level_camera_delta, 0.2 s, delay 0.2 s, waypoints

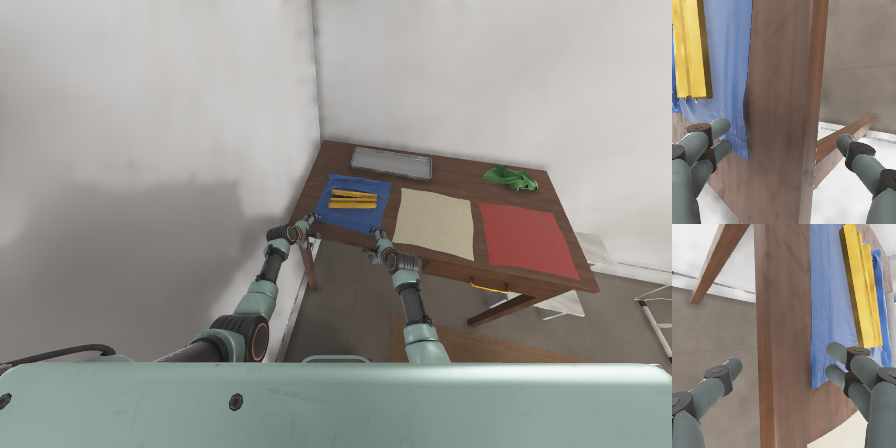R 140 759 437, -22 69 69, 17 -67 72, 78, tips 0 -48 146, 12 47 147, -12 47 146. L -94 768 503, 32 75 58, -17 65 -74, 99, tips 0 59 145, 12 -58 146, -12 -58 147. Base. Head 0 55. Camera 1558, 0 82 57, 100 0 0

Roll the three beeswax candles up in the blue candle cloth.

R498503502501500500509t500496500i500504500m500505500 L502504504502500499514t500508500i500491500m500492500 B500500500 E500500
